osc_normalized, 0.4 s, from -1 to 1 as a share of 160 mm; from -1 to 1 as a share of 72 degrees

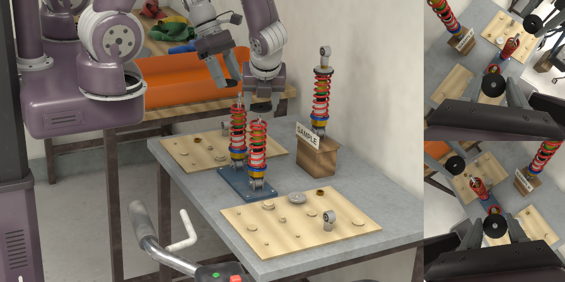R 439 -89 253, 21 46 -86, 91 -41 0, 51. L 438 82 253, 22 -46 -86, -91 -42 -1, 51. Base. Camera -260 -1369 840, 37 82 -43, 91 -40 1

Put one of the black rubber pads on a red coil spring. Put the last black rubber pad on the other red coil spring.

[0.089, 0.187, -0.016, 0.000, 0.000, 0.000, 0.13, 0.092, -0.192, -0.016, 0.000, 0.000, 0.000, 0.13, 0.000, 0.000, 0.000]
